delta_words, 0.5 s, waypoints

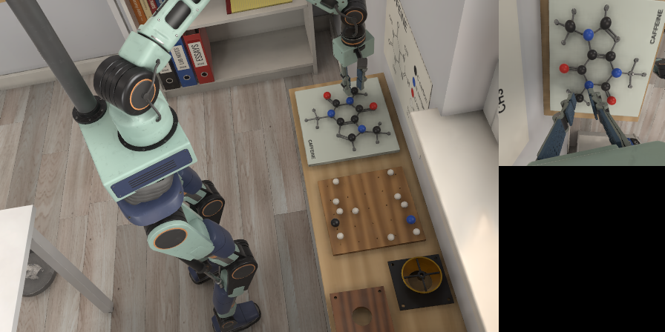R 113 1188 1076, 0 100 0, -91 0 -42, 30. Base. Camera 1260, -13 81 57, 99 16 0

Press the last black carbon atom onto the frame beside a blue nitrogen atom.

R left 39 up 9 near 185 ccw 2 B500500500
